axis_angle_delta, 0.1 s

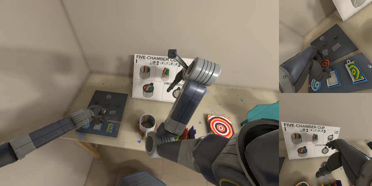R 455 -281 1096, 27 25 -93, 64 -77 -2, 96, tips 15 -12 123, 21 106 124, 4 106 125, -13 107 122, -28 104 102. L 511 126 834, 1 0 -100, -96 27 0, 15, tips 17 -25 107, 17 -67 108, 6 -43 69, -10 -41 61, -22 -40 55. Base. Camera 107 -18 1516, 61 -16 -78, -25 -97 0

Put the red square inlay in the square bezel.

right position: 0.0 0.0 0.0; rotation: 0.92 -0.35 -0.19 0.1
left position: -3.4 1.4 -0.3; rotation: -0.05 0.08 -1.00 5.2; gripper: 1.2; thumb: 0.0 -0.1 -0.1; index: 0.0 0.3 -0.1; middle: 0.0 0.0 0.0; ring: 0.0 0.0 0.1; little: 0.0 0.0 0.0
base: 0.0 0.0 0.0
